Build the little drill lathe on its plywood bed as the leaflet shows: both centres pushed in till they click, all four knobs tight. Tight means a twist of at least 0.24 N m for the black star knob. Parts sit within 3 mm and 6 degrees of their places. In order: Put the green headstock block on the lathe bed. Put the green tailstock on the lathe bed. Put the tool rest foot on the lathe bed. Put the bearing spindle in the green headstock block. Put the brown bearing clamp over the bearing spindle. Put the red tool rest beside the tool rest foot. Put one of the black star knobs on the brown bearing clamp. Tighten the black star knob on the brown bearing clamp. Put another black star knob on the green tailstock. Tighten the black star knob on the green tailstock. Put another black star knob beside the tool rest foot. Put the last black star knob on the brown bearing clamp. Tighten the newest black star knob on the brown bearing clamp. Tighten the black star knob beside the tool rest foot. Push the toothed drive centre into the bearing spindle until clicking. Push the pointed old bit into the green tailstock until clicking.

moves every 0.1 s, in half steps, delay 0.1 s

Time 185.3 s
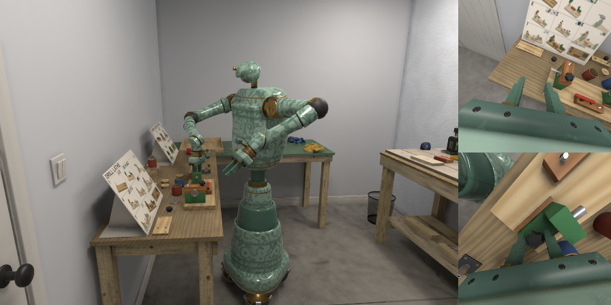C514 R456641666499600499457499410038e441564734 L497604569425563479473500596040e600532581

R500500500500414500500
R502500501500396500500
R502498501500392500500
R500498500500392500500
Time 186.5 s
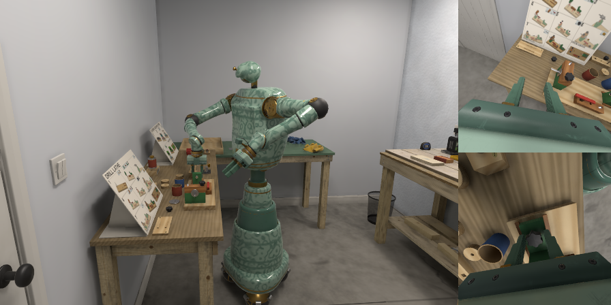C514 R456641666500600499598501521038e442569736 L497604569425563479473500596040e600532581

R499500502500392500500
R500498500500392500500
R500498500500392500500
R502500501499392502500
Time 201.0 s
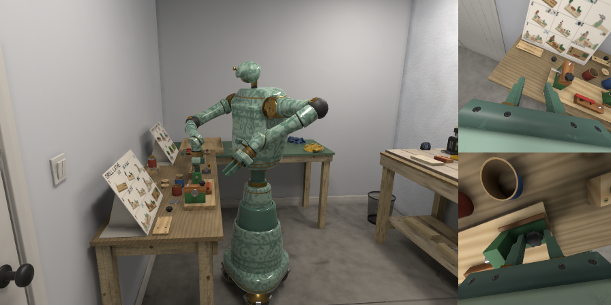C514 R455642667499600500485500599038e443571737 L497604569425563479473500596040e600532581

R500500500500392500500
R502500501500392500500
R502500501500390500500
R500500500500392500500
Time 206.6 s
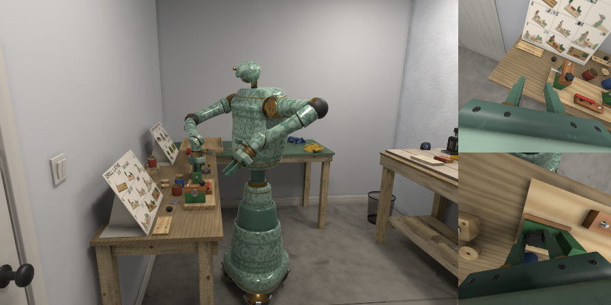C514 R455642666500600499557500418038e441567735 L497604569425563479473500596040e600532581

hold
hold
hold
R502498501500506500500
R502498501500532500500
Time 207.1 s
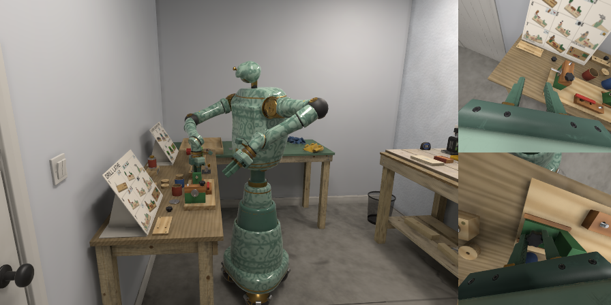C514 R455642666500600499557500418030e441567735 L497604569425563479473500596040e600532581

R500498500500560500500
R500498500500574500500
R500498500500570500500
R502500501500546500500
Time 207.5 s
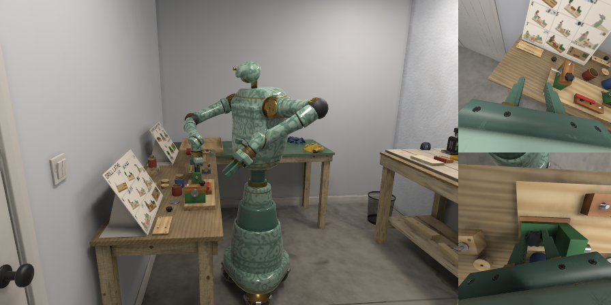C514 R455642666500600500520500402030e441566735 L497604569425563479473500596040e600532581

hold
R502500501500508500500
hold
hold
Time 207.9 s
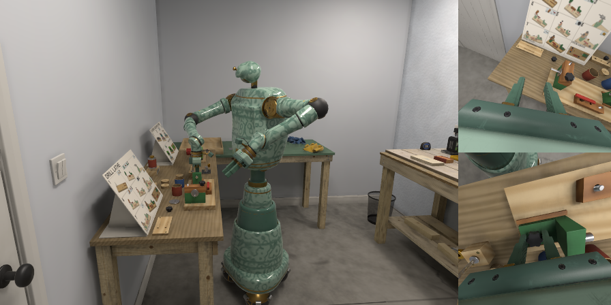C514 R455642666499600499508500400030e441566735 L497604569425563479473500596040e600532581

R500500500500504500510
hold
hold
hold
R501498503
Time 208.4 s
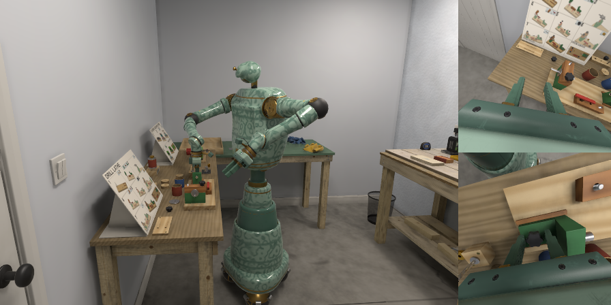C514 R455642666500600500506500400040e441566735 L497604569425563479473500596040e600532581

hold
hold
hold
R500466500
R496434499
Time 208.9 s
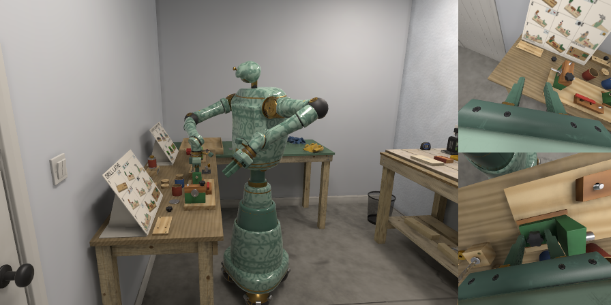C514 R456641667500600500506500400040e440564735 L497604569425563479473500596040e600532581

R478424500500498500500
R456436501500494500500
R428462514500488500500
R410486533500482500500
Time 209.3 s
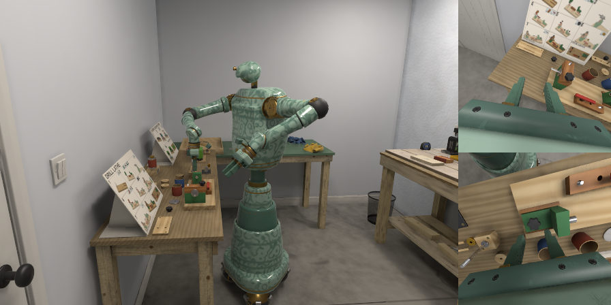C514 R449627667499600499509499400040e437556739 L497604569425563479473500596040e600532581

R418498561500480500500
R433500585500478500505
R450500599500476500500
R458500605500476500506
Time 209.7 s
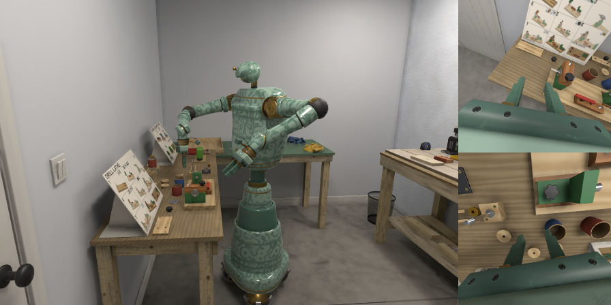C514 R432626681499600499525499403045e435556756 L497604569425563479473499596040e600532581

R462500607502478501500
R463500605502478501500
R469500607500478500500
R478500611501480498500
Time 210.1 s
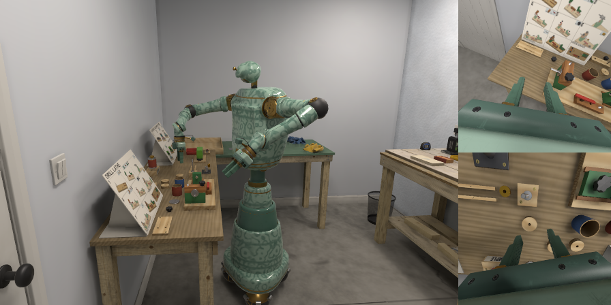C514 R424626704499600499541499409050e437555777 L497604569425563479473500596040e600532581

R497500611501482498500
R514500608500484500500
R529500607502486501500
R539498596503488499500
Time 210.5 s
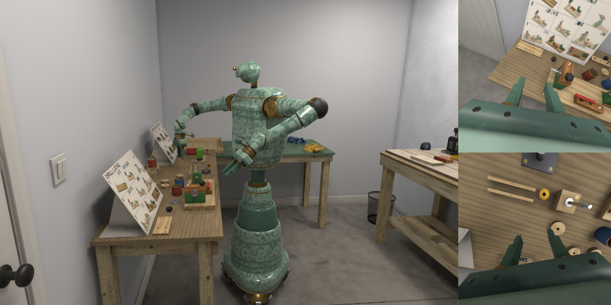C514 R424626728499600499553499415050e445552799 L497604569425563479473500596040e600532581

R529500561
hold
hold
R499500497500500500500
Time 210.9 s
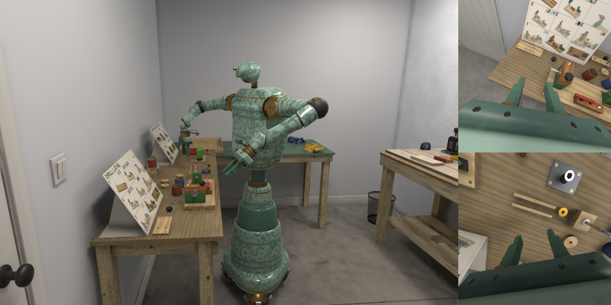C514 R428626738499600499556500417050e449551805 L497604569425563479473500596040e600532581

hold
hold
B500501501
B504506506
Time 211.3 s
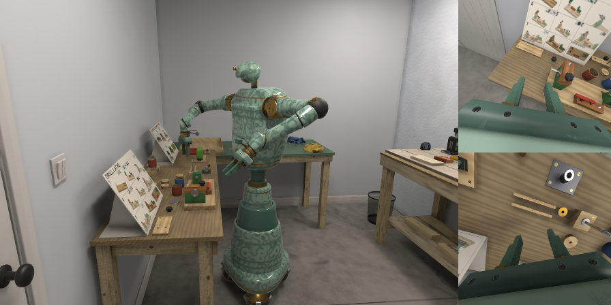C514 R428626738499600499557500418050e449551805 L497604569425563479473500596040e601532581

B510516516
B516526526
B520535534
B523541540
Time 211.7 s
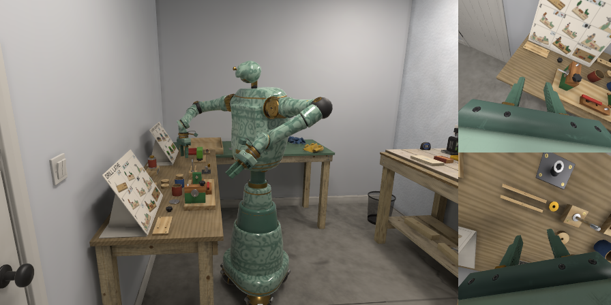C514 R426627722499600499561500421050e443551786 L504604557427563475467500595040e609532573

B525543542
B524541541
B522536536
B518529528
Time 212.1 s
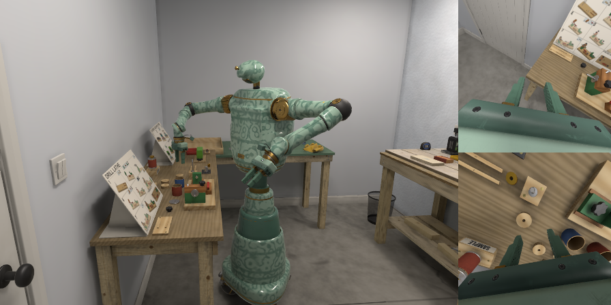C514 R426626686499600499570500429050e434551753 L523605532430563467456499590040e624532561

B511519518
B505509509
B505506507
R498500506 B509509511
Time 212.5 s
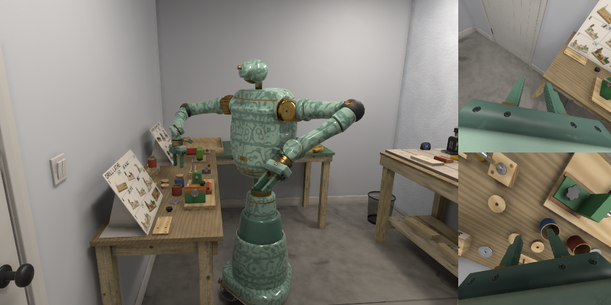C514 R427626672499600499574500432050e432551741 L532604523432563463452499588040e630532557

B515515518
B521521525
B525526530
B527529533
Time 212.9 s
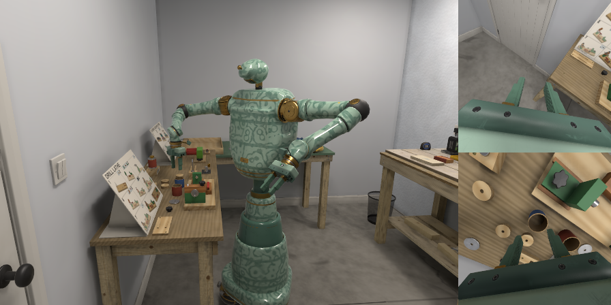C514 R426626654499600499578500437050e427551721 L540604511434563459447500585040e637532551

B527529535
B527529534
B525527532
B522523527
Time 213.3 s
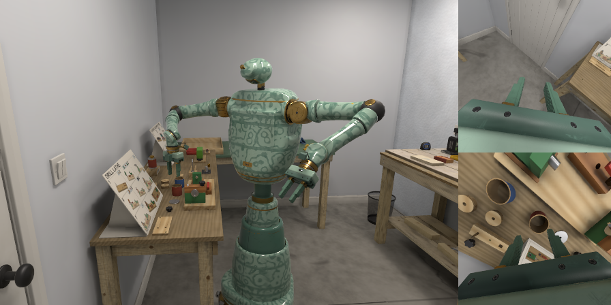C514 R428626625499600499584500445050e422551692 L556604494439563453439500579040e649532544

B518518521
B512512514
B505506507
hold
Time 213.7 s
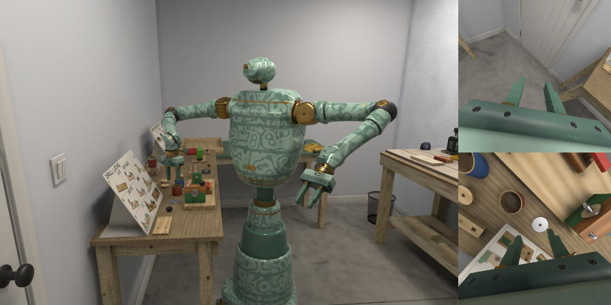C514 R431626609499600499586500450050e421551678 L566605485441563450434499575040e654532541

hold
hold
hold
hold
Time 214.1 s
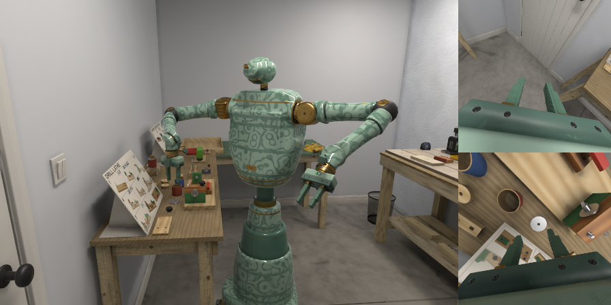C514 R431626609499600499587500450050e421551678 L566604486442563449434500575040e654532541

hold
hold
hold
hold
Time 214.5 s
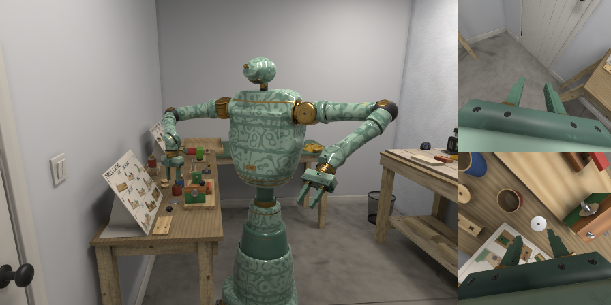C514 R431626609499600499587500450050e421551679 L566604486442563449434500575040e654532541

R469500528500492500500
R439500558500482500500
R425498572500480500500
R423498571500480500500
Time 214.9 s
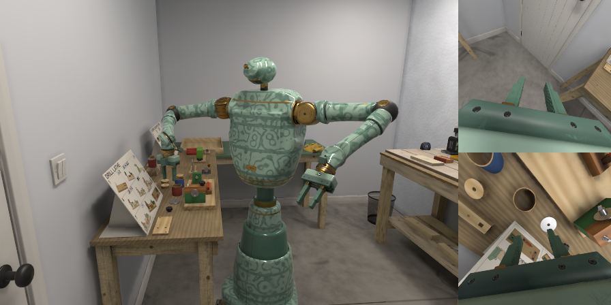C514 R420626619499600499591500459050e423548688 L566604486442563449434500575040e654532541

R425500568500480500500
R426500566500478500500
R427498569499478502500
R426498571501480503500
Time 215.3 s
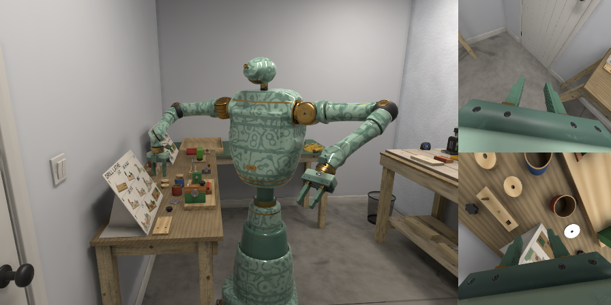C514 R404626633500600499596500474050e427545698 L566604486442563449434500575040e654532541

R424500570501480503500
R425500568502478501500
R425504568502478501500
R426512566499480502500
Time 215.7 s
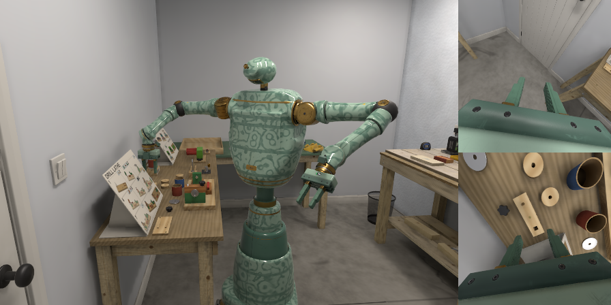C514 R388627648500600500599500489050e429543702 L566604486442563449434500575040e654532541

R433530561499482502500
R444552551501484503500
R461576536501488503500
R475584522502494501500
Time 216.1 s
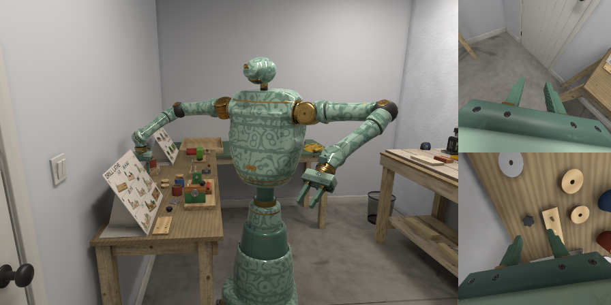C514 R376637659500600499600500501050e427547698 L566604486442563449434500575040e654532541

R489556509
R499520502
hold
R503500499
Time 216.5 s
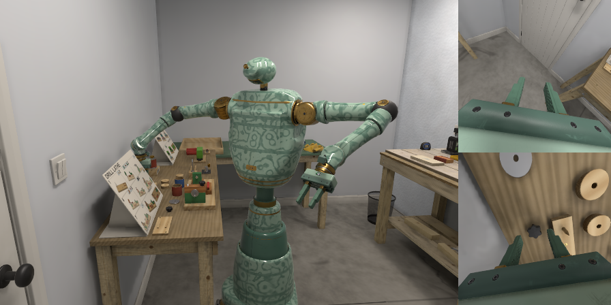C514 R375645661499600500600501501050e426550695 L566604486442563449434500575040e654532541

hold
hold
R501500498
R501500498
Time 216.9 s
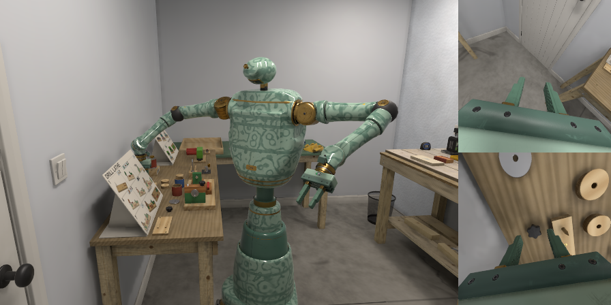C514 R375645660499600500600501501050e426551695 L566604486442563449434500575040e654532541

R501500498
hold
hold
R499514502500498500497
R498530503
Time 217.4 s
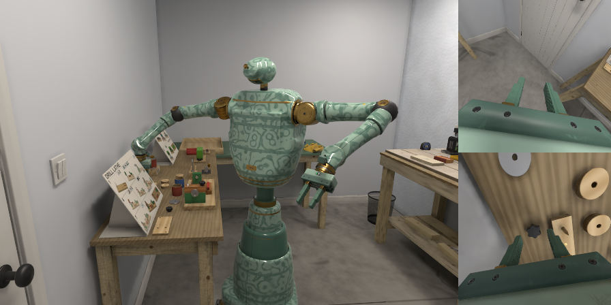C514 R375645660499600500600501501050e426551694 L566604486442563449434500575040e654532541

R498536503500500500497e495512479
R499530502
R498516499
R502506501
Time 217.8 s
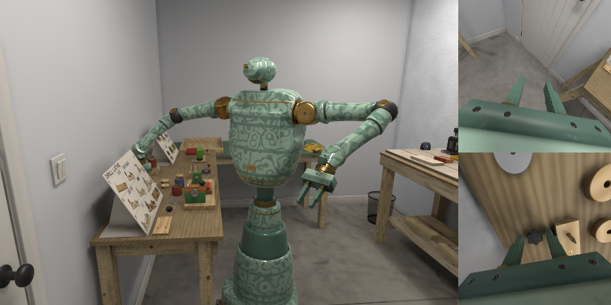C514 R375652660500600500600500502044e425554690 L566604486442563449434500575040e654532541

hold
R500498500500500500460
R500500500500500500460
R500500500500500500490
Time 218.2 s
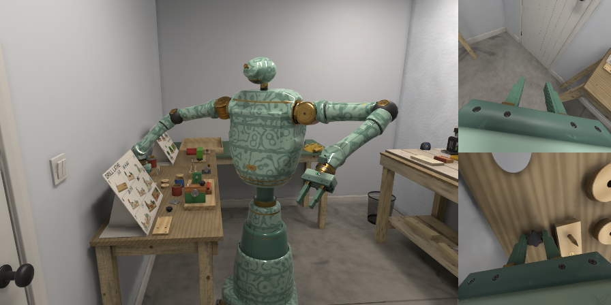C514 R375652660500600500600500502030e425554690 L566604486442563449434500575040e654532541

R502500501500500500490
R502500501500500500490
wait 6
R499498502
hold
hold
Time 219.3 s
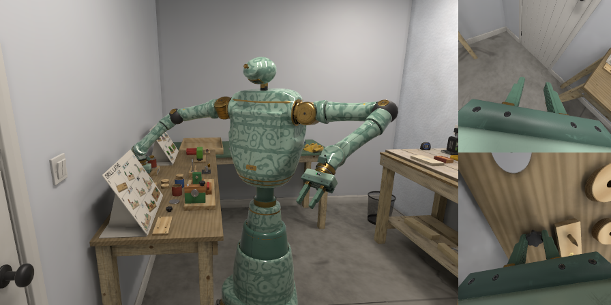C514 R375652661500600500600500502030e425554690 L566604486442563449434500575040e654532541

hold
R502478501 L486500500508488498500
R503454499500498500500 L473502501516474498500
R513438487500492500500 L469504506521470497500
R526430472500484500500 L469504506523470498503
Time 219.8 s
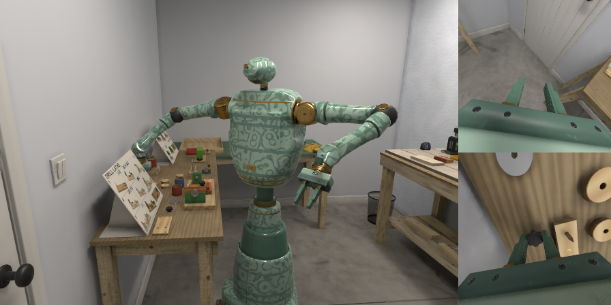C514 R375646661499600500600501503030e426549695 L562605486448568448426495567040e653544539

R538422458500478500500 L469504506523470498500
R546420449499474497500 L468504505521470497500
R550422447499472497500 L468502505521470495500
R550422447501470498500 L468502505521470495500
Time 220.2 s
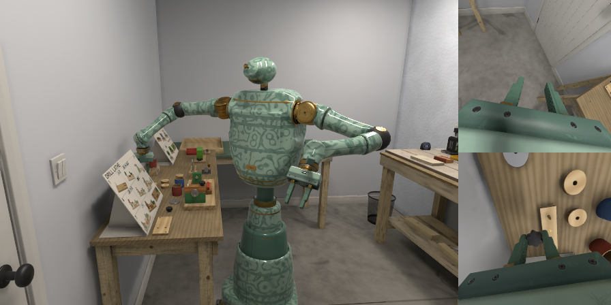C514 R383629651499600499598502520030e429543701 L555605487461577450413486547043e644565536

R552424444501468498500 L468502505521470497500
R556430439499468497500 L468502505521470497500
R558442435499466497500 L468502505519470496503
R560454432501462498500 L468502505519470496500
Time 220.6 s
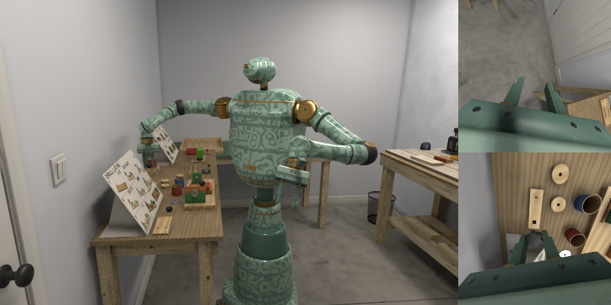C514 R394614639499600499591502542030e429542701 L548606488473585456405482524043e630574531

R562470429501462498500 L468502508522470496500
R564482430501462498500 L468502508522470496500
R563492432501462498500 L468502508521470497500
R562496433500462500500 L467502509521470497500
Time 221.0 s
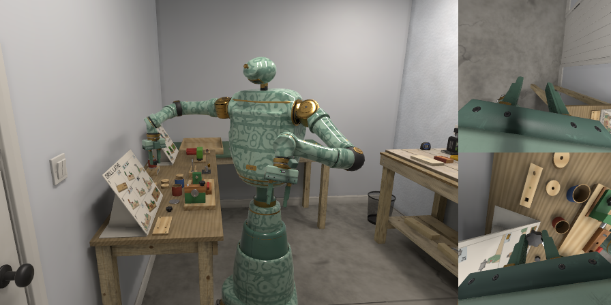C514 R408608624499600500576501565030e425544693 L541607489484592465401483499046e616576525

R562498433498464499500e481506446 L466500508521470497500
R563498432498464499500 L466500508519470496503
R563498432500462500500 L466500508519470496500
R562500433500462500500 L467500509520472499500
